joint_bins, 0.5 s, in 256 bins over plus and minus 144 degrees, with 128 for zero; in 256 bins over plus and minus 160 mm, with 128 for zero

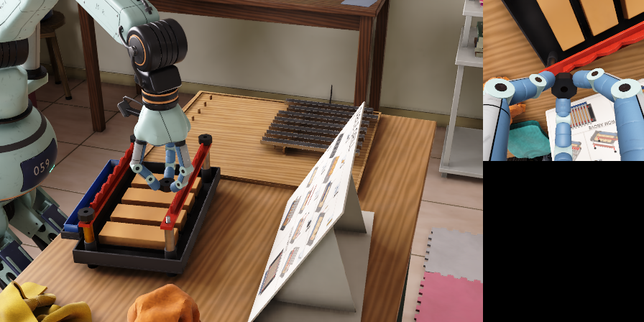R joints 30 38 60 6 73 -73, 529 -299 963, -1 1 -100, 74 67 0, 24, tips 0 -19 146, 17 10 146, -18 10 146. Torso joints 211. Base. Camera 1010 -1247 1585, -30 82 -48, 94 33 -1

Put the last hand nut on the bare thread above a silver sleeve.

129 132 122 128 130 123 16 128 128 128 128 128 128 128 128 128 128 128 128 128
